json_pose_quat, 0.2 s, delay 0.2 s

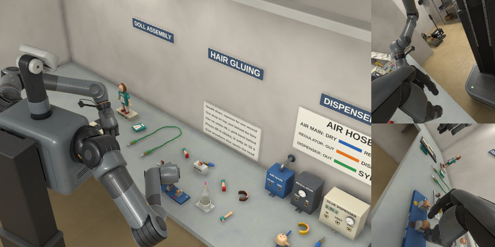R 430 -242 46, 35 -9 -93, 58 80 14, 11, tips 17 27 124, 25 65 125, 6 44 75, -13 40 67. L 436 81 154, -1 0 -100, 50 87 -1, 10, tips 17 -27 124, 25 -65 125, 6 -44 75, -13 -40 66. Camera -739 -1004 1334, 71 41 -58, 50 -87 -1
{"right": {"position": [0.430, -0.242, 0.046], "rotation": [0.184, 0.314, 0.931, 0.013], "gripper": 0.011, "thumb": [0.017, 0.027, 0.124], "index": [0.025, 0.065, 0.125], "middle": [0.006, 0.044, 0.075], "ring": [-0.013, 0.040, 0.067]}, "left": {"position": [0.436, 0.081, 0.154], "rotation": [0.005, -0.257, -0.966, 0.004], "gripper": 0.010, "thumb": [0.017, -0.027, 0.124], "index": [0.025, -0.065, 0.125], "middle": [0.006, -0.044, 0.075], "ring": [-0.013, -0.040, 0.066]}}

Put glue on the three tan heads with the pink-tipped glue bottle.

{"right": {"position": [0.429, -0.242, 0.089], "thumb": [0.016, 0.027, 0.124], "ring": [-0.013, 0.040, 0.066]}, "left": {"gripper": 0.011, "thumb": [0.017, -0.028, 0.124], "ring": [-0.013, -0.041, 0.066]}}
